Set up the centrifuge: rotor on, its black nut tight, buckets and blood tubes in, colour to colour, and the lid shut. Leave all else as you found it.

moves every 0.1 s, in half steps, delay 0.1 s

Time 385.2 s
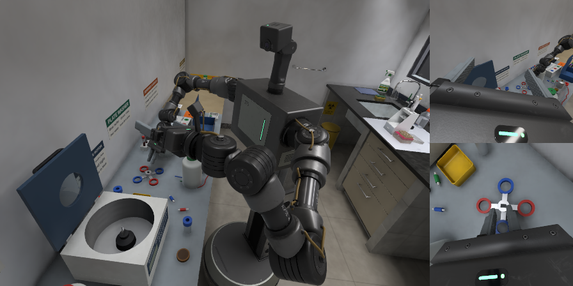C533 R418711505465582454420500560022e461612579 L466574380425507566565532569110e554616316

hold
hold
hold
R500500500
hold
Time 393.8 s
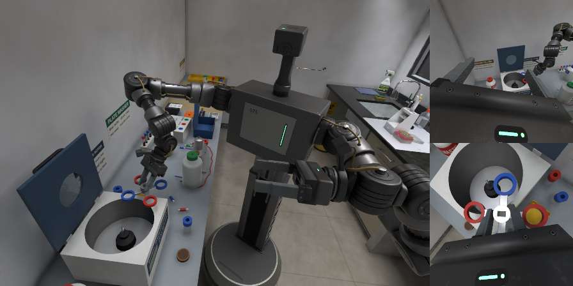C533 R436672415460582459428500570035e422586479 L526574336402507520521532592110e634616325

R499498502
hold
hold
R487502473500516500500
R471504444500532500500
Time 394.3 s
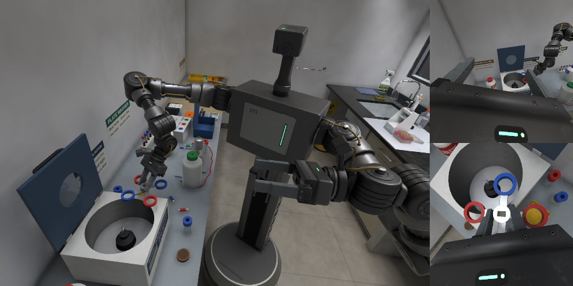C533 R436672415460582459429500570035e422586476 L526574336402507520521532592110e634616325

R461508426500542500500
R462510424499542502500
R463514427499542502500e540496399
R464516431499542502500e549488397
R464522431500542500500e551502402
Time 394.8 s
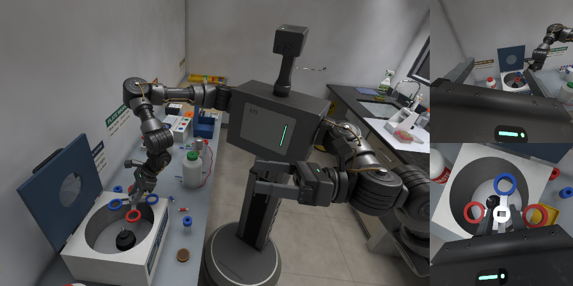C533 R427675399449582474454500589035e429585456 L526574336402507520521532592110e634616325

R466530432499540502500
R474544447499530502500
R481550463499520502500
R489534486500510500500
R496514499
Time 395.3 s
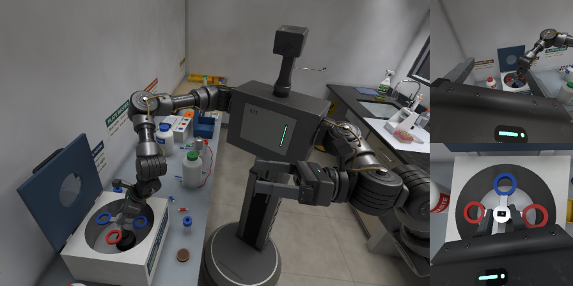C533 R420684384443582490482500598035e440592436 L526574336402507520521532592110e634616325

hold
hold
hold
R501510498
R502522499
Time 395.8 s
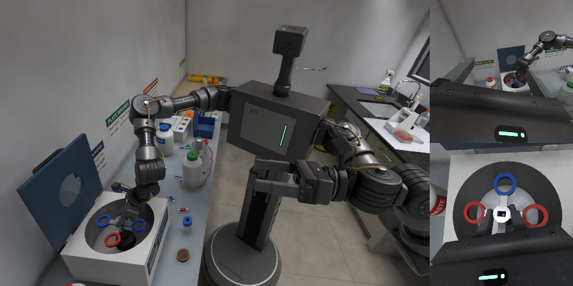C533 R419686384443582491483500599035e440594435 L526574336402507520521532592110e634616325

R502532501
R502532501
R502532501
R502530501
R500520500
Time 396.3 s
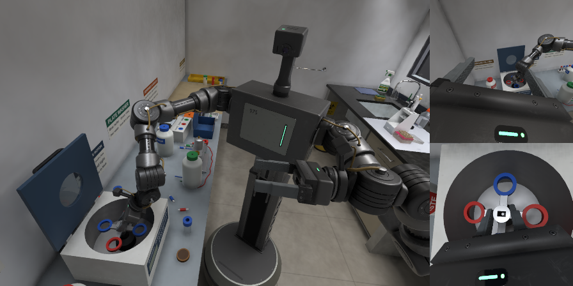C533 R420693383443582491483500599035e441599434 L526574336402507520521532592110e634616325

hold
hold
hold
hold
R502508501
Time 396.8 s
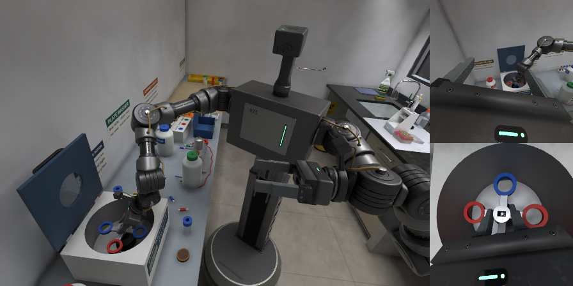C533 R420696383443582491483500599035e441601434 L526574336402507520521532592110e634616325

R502518501
R502524501
R500522500
R500514500
hold
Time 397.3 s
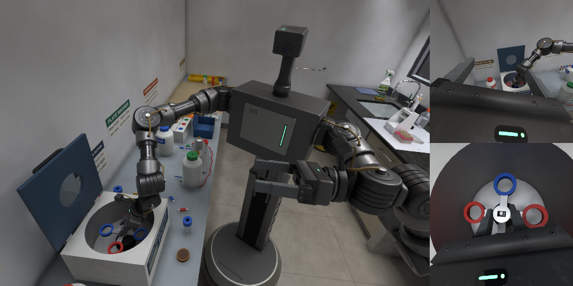C533 R420700383443582491483500599035e442604433 L526574336402507520521532592110e634616325

hold
hold
R502502501500500500515
hold
hold
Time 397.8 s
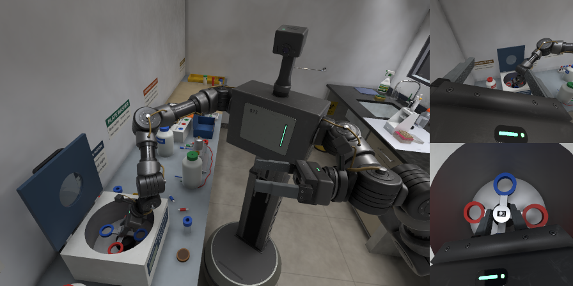C533 R420701384443582490483500599045e442604433 L526574336402507520521532592110e634616325

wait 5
R498500501
hold
hold
hold
R500470500
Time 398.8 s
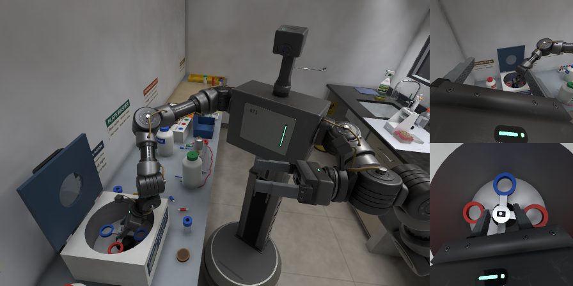C533 R419701384443582491483500599050e442605433 L526574336402507520521532592110e634616325

R501440502e492452506
R507410510499504498500e488430511
R519402526497510495500e489420518
R536408548496520493500e495410517
R549424566495528490500e502408515
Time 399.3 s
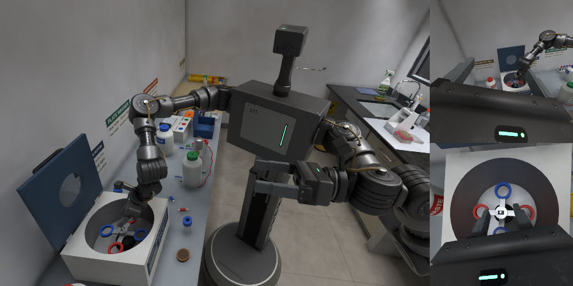C533 R422683387445583491487502599050e440593436 L526574336402507520521532592110e634616325

R561450582493534488500e506416514
R567470590491538487500e506432514
R571486593491538487500e510442509
R569496591492538485500e505462512
R565506585492538485500e496484513
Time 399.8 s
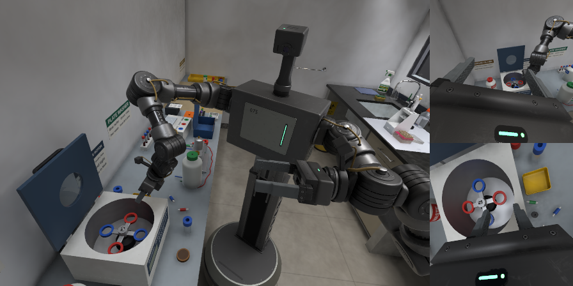C533 R439674409453588500520510598050e441572440 L526574336402507520521532592110e634616325

R559514577492540485500e489500516
R549522566492540485500
R542528558492538485508
R534534547492538485500
R528536539492536485500
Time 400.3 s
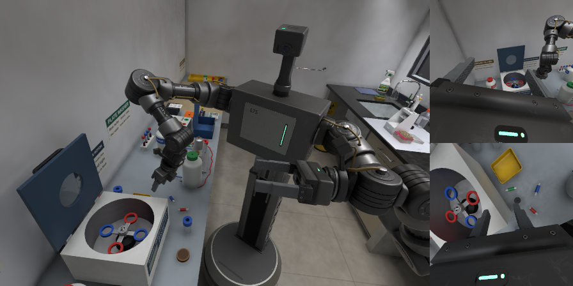C533 R450678424464593506549513586058e438573443 L526574336402507520521532592110e634616325

R522540531492536485500
R517544526492536485500
R513548520492538485500
R510548517489538486500
R506550514489536486500e469556549
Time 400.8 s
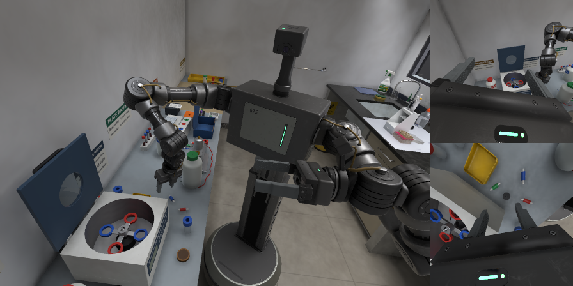C533 R455690432480598508577511562058e430585452 L526574336402507520521532592110e634616325

R504554509489536486500e470564554
R498556508491536487500
R495558503491536487500e479562552
R494560498489536486500e481566557
R494560498489536486500e486562554
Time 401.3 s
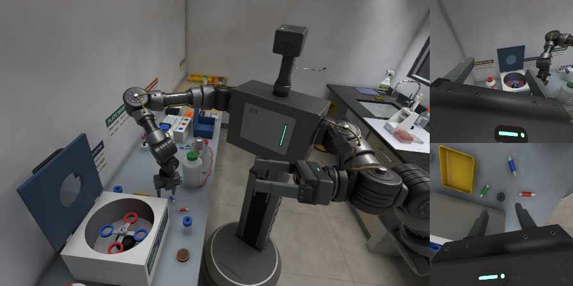C533 R455703433492600505593505537058e425597462 L526574336402507520521532592110e634616325

R492552498491532489500
R493540496492524491500
R497524497495514494500
hold
hold
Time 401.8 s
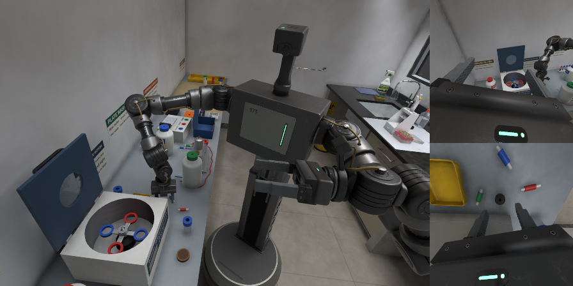C533 R453713432500600500599500517058e423608472 L526574336402507520521532592110e634616325

hold
hold
R498536501500498500490
R493570502
R493584502
R494572500
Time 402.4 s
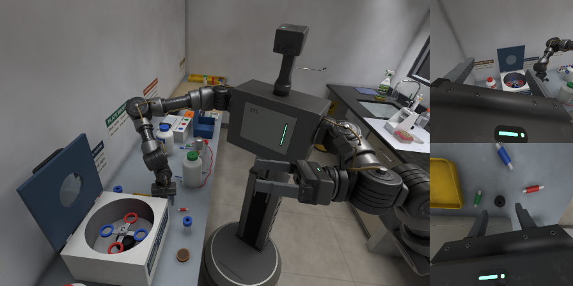C533 R453720432501600500598499517053e424613471 L526574336402507520521532592110e634616325

R498558501
R499542502e507522492
R500524500e505512489
hold
hold
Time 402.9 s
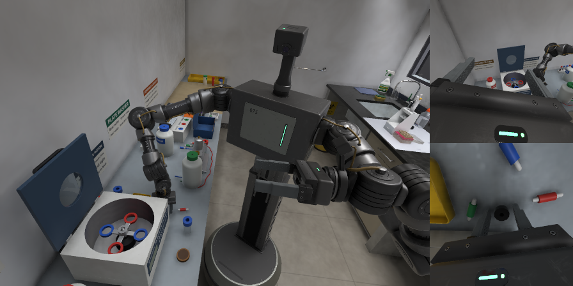C533 R452733433500600500598500518048e426621469 L526574336402507520521532592110e634616325

R500498500500500500460
R500498500500500500460
R500500500500500500460
R502500501500500500460
hold
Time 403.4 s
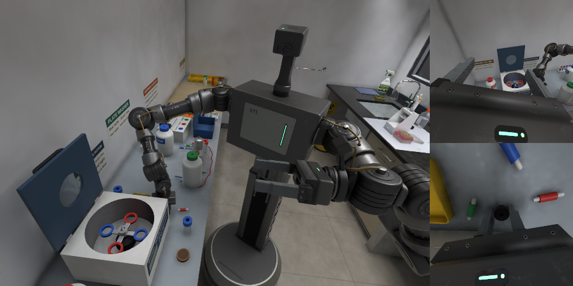C533 R452733432500600500598500517031e426621469 L526574336402507520521532592110e634616325

hold
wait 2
R500480500
R499458502500498500500
R508432507500488500500
R518420516500476500500
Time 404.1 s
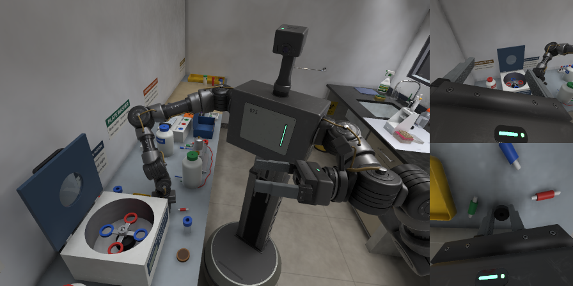C533 R452730432500600500598500518031e425619470 L526574336402507520521532592110e634616325

R525424522500466500500
R528436525502460501500
R530444525502458501500e493460502
R530446525500458500500e496458501
R531446523500458500500e496462501
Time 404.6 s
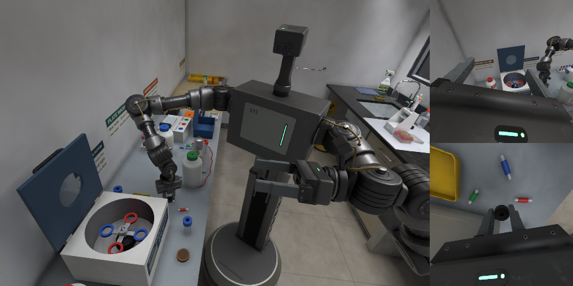C533 R458712437500600500589500545031e423608473 L526574336402507520521532592110e634616325

R531448523502460501500e497466495
R529448523502460501500
R525448520500460500500
R521450514501458498500
R516454509501458498500
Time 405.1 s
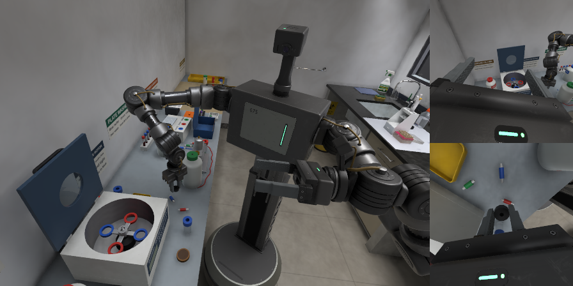C533 R466698444500600500565501576031e422597473 L526574336402507520521532592110e634616325

R510458503500458500500
R504460495500460500500
R499464489500460500500
R493466481500460500500
R484470475500458500500e506468495
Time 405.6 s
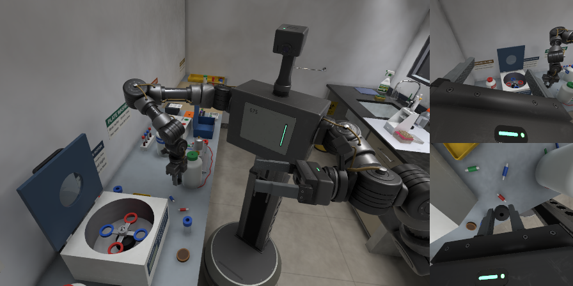C533 R468688443500600500538500593031e422591473 L526574336402507520521532592110e634616325

R480474469500458500500
R473478463500460500500
R467480455500460500500
R459484447500460500500
R453488440500458500500
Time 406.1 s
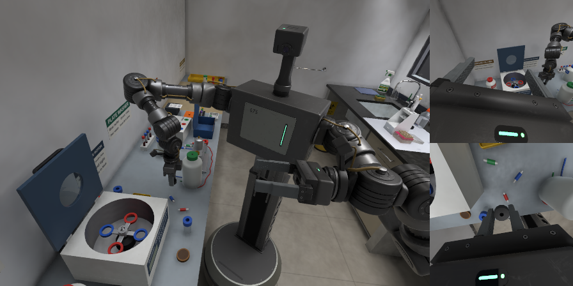C533 R462682435500600500503500600031e423585472 L526574336402507520521532592110e634616325

R448490435500460500500
R442494429499460502500e508488473
R437496421499458502500e511490464
R432498418499458502500e515492454
R431500415498458499500e519496447
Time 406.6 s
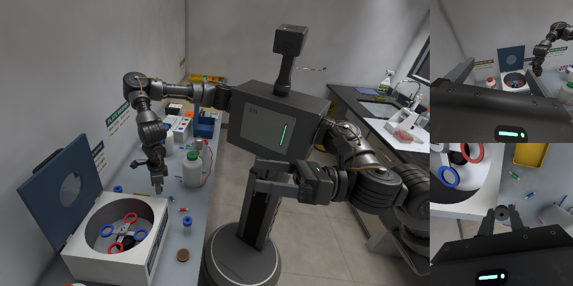C533 R447680416500600501464500593031e426583464 L526574336402507520521532592110e634616325

R431502415498458499500
R429504415498458501500
R429508413499458502500
R431518415499458502500
R434530418499460502500e543542415
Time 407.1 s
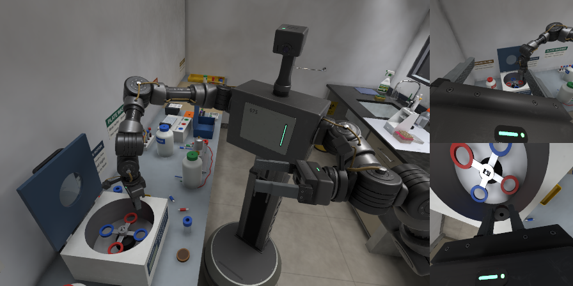C533 R431680397501600500436500577031e431583452 L526574336402507520521532592110e634616325

R449544437499470502500e537554431
R469550462499482502500
R484538483499490502500
hold
hold
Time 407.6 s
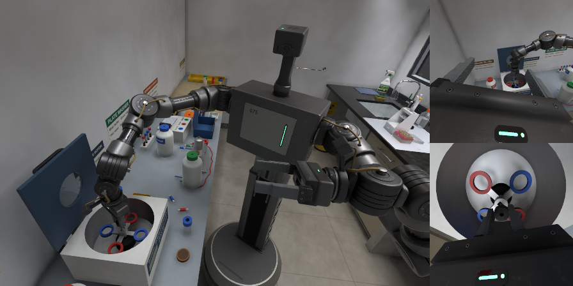C533 R420690383500600500421500561031e439594436 L526574336402507520521532592110e634616325

hold
hold
R506508502
R510514503
R507520504
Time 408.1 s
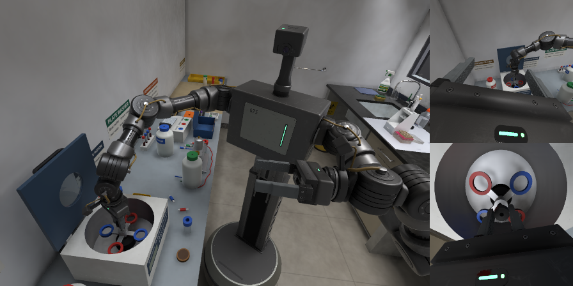C533 R421691383500600500420499560031e439595436 L526574336402507520521532592110e634616325

R501520502
R499522502
R502520501
R502516501501500498500
hold
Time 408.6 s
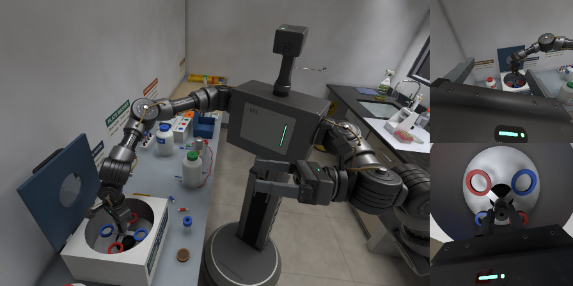C533 R421696383499600500420499561031e439598436 L526574336402507520521532592110e634616325

hold
hold
hold
R503504503501546498500
R501504502499590498500
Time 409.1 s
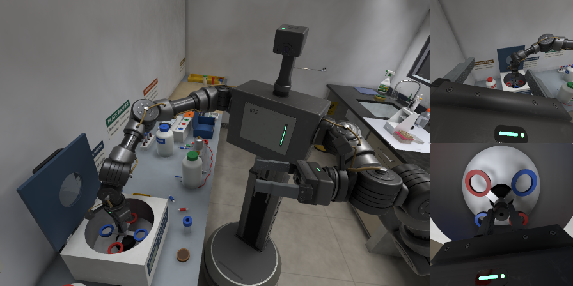C533 R421696383499600500420499561031e440598436 L526574336402507520521532592110e634616325

R501504502498614499500
R503504503500620500500
R503504503500620500500
R503504503500620500500
R503504503500620500500e498516506
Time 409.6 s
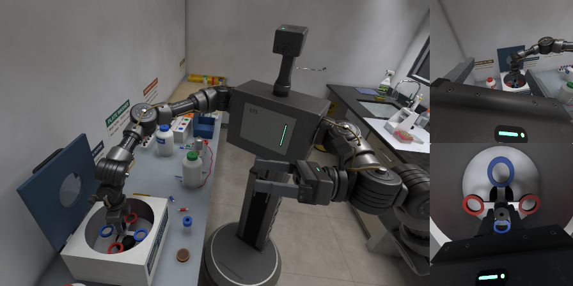C533 R421696384499600500498500600031e438604438 L526574336402507520521532592110e634616325

R505504504498620499500e494506507
R506504502498620499500e494502505
R506504502500620500500e499502502
R506504502500622500500e499504502
R506504502500620500500e499502504
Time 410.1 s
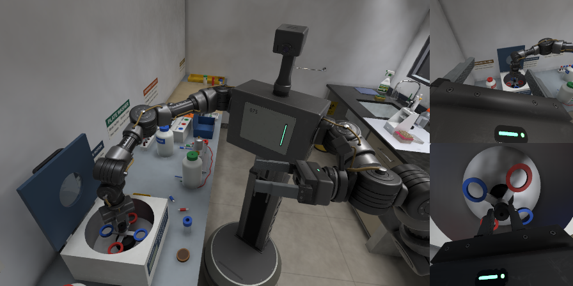C533 R421696385500600500584500554031e438605438 L526574336402507520521532592110e634616325

R506504500500620500500e499502502
R504504499500620500500e501500502
R504504499500620500500e500504500
R504504499500620500500e500502500
R504504499500620500500
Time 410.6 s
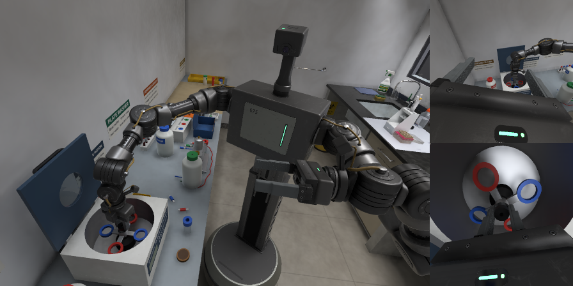C533 R422696385500600500590500456031e438605439 L526574336402507520521532592110e634616325

R504504499500612500500
R502504499500574500500
R502504499500532500500
hold
R502504501500502500500
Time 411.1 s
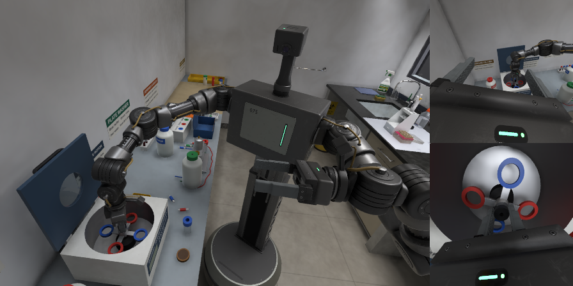C533 R422696384500600500537500407031e438608439 L526574336402507520521532592110e634616325

hold
hold
R502504501500500500512
hold
hold
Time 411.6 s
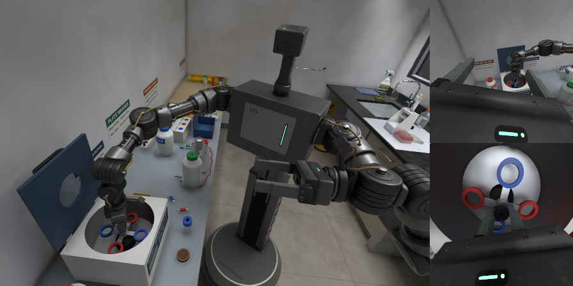C533 R422696384500600500537500407031e438608439 L526574336402507520521532592110e634616325

hold
R500500500500476500500e501488498
R500500500500432500500
R500498500500396500500
R500498500500384500500
